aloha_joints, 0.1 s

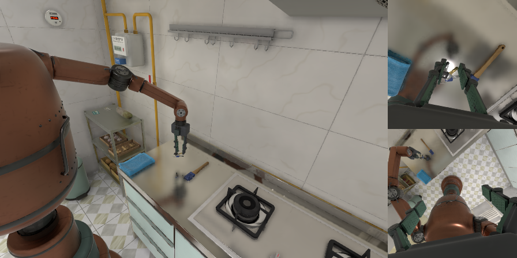R joints 156 51 -123 60 -31 115 -148, 412 -128 887, 0 0 -100, 0 -100 0, 138. L joints 73 31 -100 39 -73 61 -120, 677 206 106, 0 0 -100, 66 -75 0, 35. Torso joints 554. Camera 338 -653 768, 39 78 -49, 91 -42 5
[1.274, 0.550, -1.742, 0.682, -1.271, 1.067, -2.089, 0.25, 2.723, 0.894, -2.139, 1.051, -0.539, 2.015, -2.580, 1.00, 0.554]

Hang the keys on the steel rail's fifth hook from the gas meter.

[1.265, 0.548, -1.721, 0.680, -1.293, 1.071, -2.087, 0.23, 2.724, 0.896, -2.142, 1.058, -0.538, 2.010, -2.581, 1.00, 0.556]
